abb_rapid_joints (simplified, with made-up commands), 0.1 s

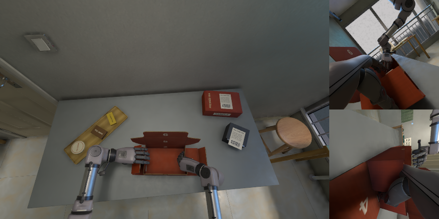R joints -20 -6 101 47 -58 -134, 354 -111 21, 68 8 -73, -13 99 -1, 0, tips 15 40 123, 21 53 126, 5 51 125, -11 49 121, -28 47 109. L joints -7 13 98 79 -89 -89, 325 134 98, 0 -50 -87, 1 87 -50, 96, tips 16 10 124, 25 -101 125, 5 -101 125, -16 -101 122, -39 -99 105. Torso joints 592. Base. Head 0 63. Camera 224 0 905, 45 0 -89, 0 -100 0
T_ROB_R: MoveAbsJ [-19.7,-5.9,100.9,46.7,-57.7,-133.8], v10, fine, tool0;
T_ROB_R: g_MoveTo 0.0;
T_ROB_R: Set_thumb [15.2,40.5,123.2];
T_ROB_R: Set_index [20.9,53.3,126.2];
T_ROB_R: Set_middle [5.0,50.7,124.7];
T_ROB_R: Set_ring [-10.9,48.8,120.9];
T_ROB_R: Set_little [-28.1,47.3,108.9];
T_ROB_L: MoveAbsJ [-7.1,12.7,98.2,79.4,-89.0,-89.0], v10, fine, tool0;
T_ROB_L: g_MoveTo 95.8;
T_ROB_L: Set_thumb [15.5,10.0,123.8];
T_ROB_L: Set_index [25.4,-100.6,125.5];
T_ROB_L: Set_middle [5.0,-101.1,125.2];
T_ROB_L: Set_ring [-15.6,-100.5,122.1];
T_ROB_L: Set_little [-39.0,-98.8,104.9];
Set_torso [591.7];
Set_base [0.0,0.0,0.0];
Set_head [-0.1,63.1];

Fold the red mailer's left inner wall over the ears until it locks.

T_ROB_R: MoveAbsJ [-20.2,-5.1,99.2,49.5,-56.0,-137.1], v150, fine, tool0;
T_ROB_R: Set_thumb [19.3,67.9,109.7];
T_ROB_R: Set_index [18.8,32.9,116.9];
T_ROB_R: Set_middle [5.0,42.9,121.1];
T_ROB_R: Set_ring [-10.9,46.6,119.9];
T_ROB_R: Set_little [-28.4,46.8,108.8];
T_ROB_L: MoveAbsJ [-7.6,14.1,98.7,82.6,-88.8,-88.6], v150, fine, tool0;
T_ROB_L: g_MoveTo 86.5;
T_ROB_L: Set_thumb [15.7,1.1,125.5];
T_ROB_L: Set_index [25.6,-100.8,125.4];
T_ROB_L: Set_ring [-15.9,-101.0,122.1];
T_ROB_L: Set_little [-38.8,-99.1,105.3];
Set_torso [590.7];
Set_base [0.1,-0.1,0.0];
